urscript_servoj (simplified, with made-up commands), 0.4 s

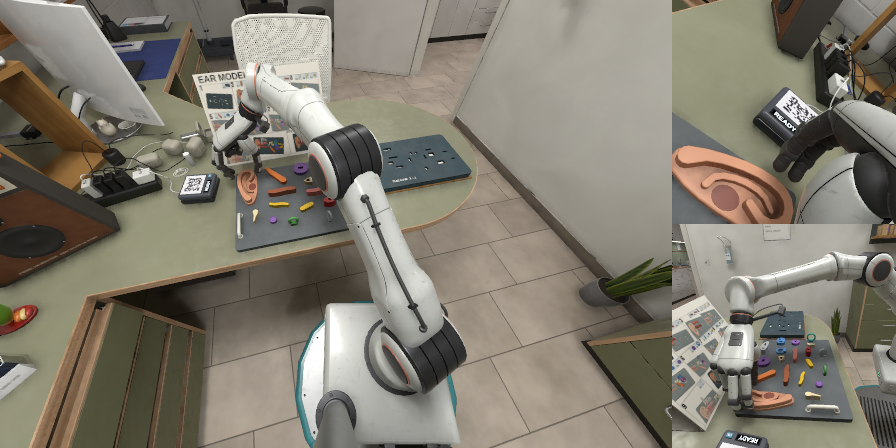R joints -31 45 55 13 85 -107, 604 476 59, 0 0 -100, -23 97 0, 66, tips 21 23 177, 33 110 178, 9 111 178, -14 57 94, -30 55 85. Torso joints 297. Camera 13 158 601, 56 0 -83, 0 -100 0
servoj([-0.5332, 0.7917, 0.9624, 0.2228, 1.4772, -1.8688])
rq_move(131)
set_thumb([0.021, 0.023, 0.177])
set_index([0.033, 0.110, 0.178])
set_middle([0.009, 0.111, 0.178])
set_ring([-0.014, 0.057, 0.094])
set_little([-0.030, 0.055, 0.085])
set_torso([0.297])

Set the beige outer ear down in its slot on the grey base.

servoj([-0.5319, 0.7995, 0.9895, 0.2495, 1.4466, -1.8892])
rq_move(149)
set_thumb([0.021, 0.028, 0.177])
set_index([0.033, 0.105, 0.178])
set_middle([0.009, 0.105, 0.178])
